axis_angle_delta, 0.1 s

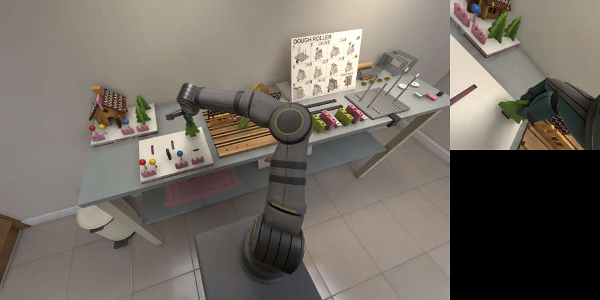R 576 104 943, -10 -1 -100, 100 0 -10, 0, tips 13 34 104, 18 45 105, 3 45 105. Base. Head -18 52. Camera 11 136 1472, 59 -19 -79, -31 -95 0

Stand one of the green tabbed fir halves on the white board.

position: 0.0 0.0 -0.7; thumb: 0.1 1.1 -0.4; index: -0.1 -0.7 -0.3; middle: 0.0 -0.4 -0.2
base: 0.0 0.0 0.0
